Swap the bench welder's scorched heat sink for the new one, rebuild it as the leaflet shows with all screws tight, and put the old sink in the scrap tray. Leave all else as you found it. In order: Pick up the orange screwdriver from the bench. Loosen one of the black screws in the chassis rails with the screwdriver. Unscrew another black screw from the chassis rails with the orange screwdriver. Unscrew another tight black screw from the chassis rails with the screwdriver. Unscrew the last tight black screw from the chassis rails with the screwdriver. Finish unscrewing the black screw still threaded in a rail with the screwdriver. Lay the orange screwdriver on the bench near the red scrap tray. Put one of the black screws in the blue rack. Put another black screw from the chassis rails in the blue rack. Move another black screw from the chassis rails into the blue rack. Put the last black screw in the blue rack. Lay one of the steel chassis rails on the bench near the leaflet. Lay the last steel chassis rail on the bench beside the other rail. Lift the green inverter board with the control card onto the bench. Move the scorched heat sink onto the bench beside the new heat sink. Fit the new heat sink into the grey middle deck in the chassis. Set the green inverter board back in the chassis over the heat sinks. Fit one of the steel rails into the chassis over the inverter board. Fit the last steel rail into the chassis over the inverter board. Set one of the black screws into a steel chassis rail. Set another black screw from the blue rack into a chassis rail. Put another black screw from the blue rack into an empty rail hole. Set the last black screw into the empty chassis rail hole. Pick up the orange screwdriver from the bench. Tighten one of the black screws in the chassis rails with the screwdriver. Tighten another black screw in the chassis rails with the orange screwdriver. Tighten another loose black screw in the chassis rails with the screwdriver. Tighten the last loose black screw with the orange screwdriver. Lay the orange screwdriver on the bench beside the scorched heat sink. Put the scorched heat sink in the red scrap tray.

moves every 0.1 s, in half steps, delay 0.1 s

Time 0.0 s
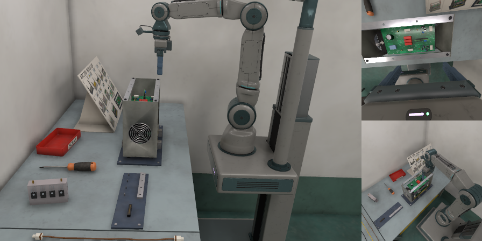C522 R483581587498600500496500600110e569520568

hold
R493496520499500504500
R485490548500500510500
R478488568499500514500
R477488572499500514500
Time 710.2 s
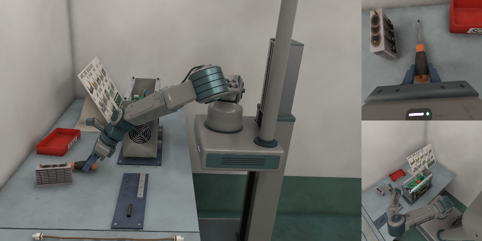C522 R422654513439580496493500600033e523561481

R496480499
R496478499
R496474499
R497470498
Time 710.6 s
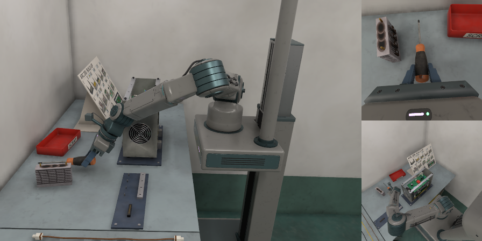C522 R421650513440580496493499600033e524557482

R498470496
R498470496
R496470495e503468512
R498470496
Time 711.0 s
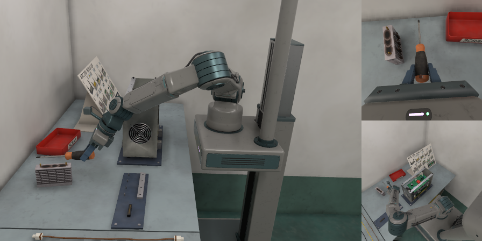C522 R421644512440580496493500600033e525551484

R498468496
R499468494
R498468496
R498468499
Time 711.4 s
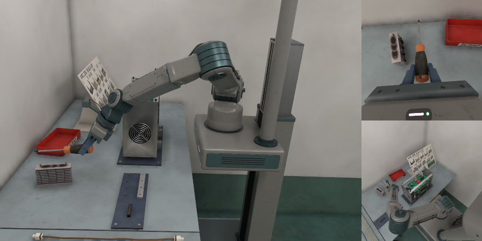C522 R420637511440580496492500600033e526545487

R498468499
R501468496
R508470493500500493500
R516470492500500483500
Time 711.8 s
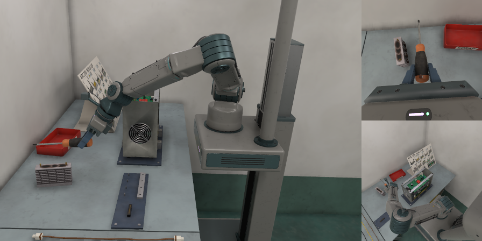C522 R420630510440580496493500600033e528540489

R519468491501500478500
R521470491503502480500
R520470490501502481500
R518470493500500480500
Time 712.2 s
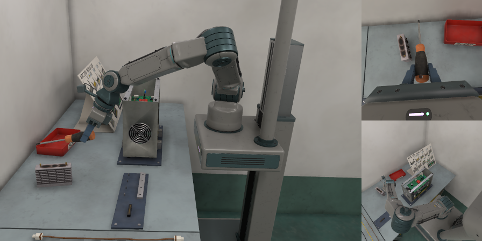C522 R425623508453588497493500600033e530537490

R518470493501500478500
R519472491503502480500
R517480490503502480500
R515488493500502480500
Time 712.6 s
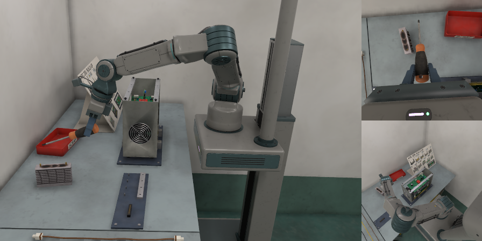C522 R429617506467595499494499600033e529537491

R512492497500502480500
R514492495501500478500
R514492495501500478500
R515492493500500480500
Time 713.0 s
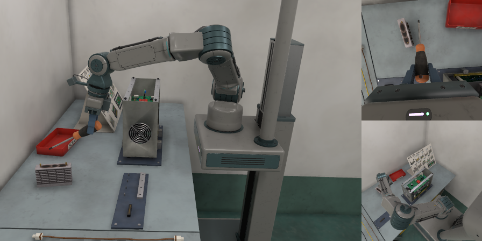C522 R432615505485599499495500600033e524537493

R514490495501502481500
R512490497501502481500
hold
R503498500
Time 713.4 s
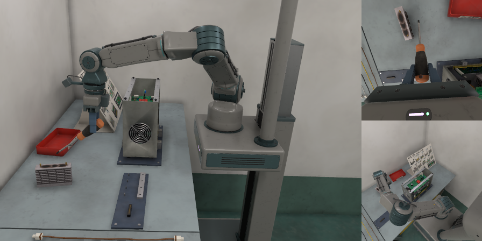C522 R434614504497600500496500600033e520538494

hold
R500498500500500500500
hold
hold
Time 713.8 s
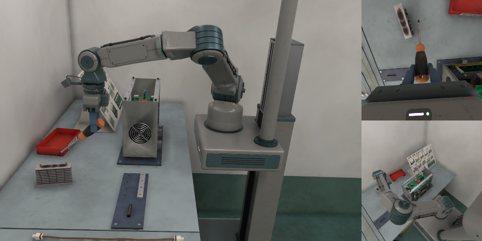C522 R435613504497600500496500600033e520537494

R500500500
hold
hold
hold
R500500500500500500496
R500500500500500500509
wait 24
R502500501499500487500
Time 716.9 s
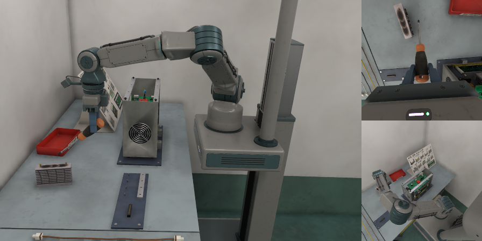C522 R435614504497600500496500600033e520538494

R503502502501500476500
R503504502500500473500
R504504501500500473500
R504504501500500473500
